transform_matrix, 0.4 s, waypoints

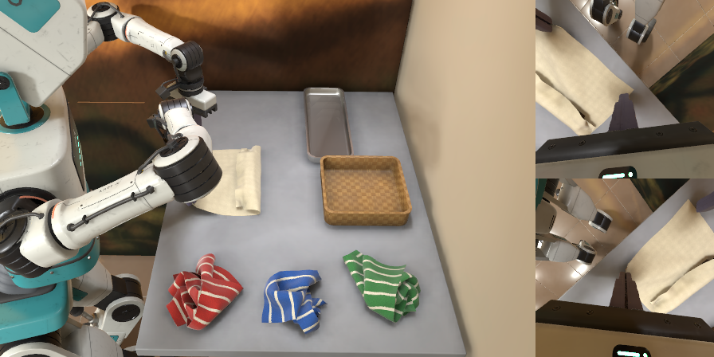R 358 1 40, 2 4 -100, 93 36 3, 2. L 422 205 37, -2 -4 -100, -58 81 -2, 0. Base. Camera 249 -898 938, 24 69 -68, 95 -32 0
right matrix: -0.356 0.934 0.019 0.358 0.934 0.355 0.041 0.001 0.031 0.033 -0.999 0.040; gripper: 0.002
left matrix: -0.813 -0.583 -0.020 0.422 -0.582 0.812 -0.041 0.205 0.040 -0.022 -0.999 0.037; gripper: 0.000
base: 0.000 0.000 0.000

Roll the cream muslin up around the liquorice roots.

right matrix: -0.356 0.934 0.019 0.358 0.934 0.355 0.041 0.001 0.031 0.033 -0.999 0.039; gripper: 0.001
left matrix: -0.654 -0.756 -0.014 0.420 -0.756 0.654 -0.017 0.205 0.022 0.000 -1.000 0.029; gripper: 0.032
